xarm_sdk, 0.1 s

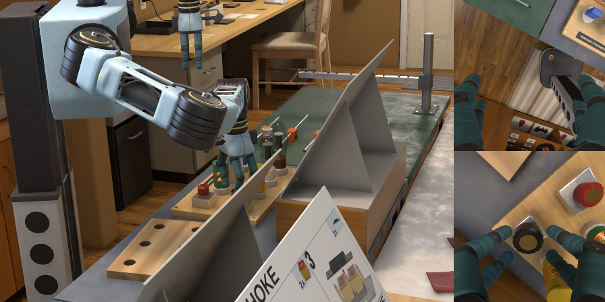R 373 -105 85, 1 1 -100, -43 90 1, 41, tips 19 -29 131, 19 29 131, -19 30 130, -19 -29 131. L 272 333 285, 0 0 -100, 0 -100 0, 112, tips 19 66 131, 19 -66 131, -19 -66 131, -19 66 131. Base. Camera 343 -1697 754, 0 94 -34, 100 -2 -5
right.set_servo_cartesian([372.7, -105.1, 84.9, 179.7, 0.9, -154.7])
right.set_gripper_position(313)
right.move_thumb(18.8, -28.6, 130.5)
right.move_index(18.6, 28.7, 130.8)
right.move_middle(-18.6, 29.8, 130.5)
right.move_ring(-18.6, -29.3, 130.5)
left.set_servo_cartesian([271.8, 333.4, 285.0, -179.9, 0.1, 0.0])
left.set_gripper_position(850)
left.move_thumb(18.6, 66.1, 131.0)
left.move_index(18.6, -66.1, 131.0)
left.move_middle(-18.6, -66.1, 131.0)
left.move_ring(-18.6, 66.1, 131.0)
base.move(0.0, 0.0, 0.0)

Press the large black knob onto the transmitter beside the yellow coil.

right.set_servo_cartesian([350.6, -95.0, 133.8, 179.7, 0.7, -154.6])
right.set_gripper_position(319)
right.move_thumb(18.6, -29.6, 130.6)
right.move_index(18.6, 29.2, 131.2)
right.move_middle(-18.6, 30.2, 131.0)
right.move_ring(-18.6, -29.1, 131.5)
left.set_servo_cartesian([271.5, 333.5, 284.9, -180.0, 0.1, 0.0])
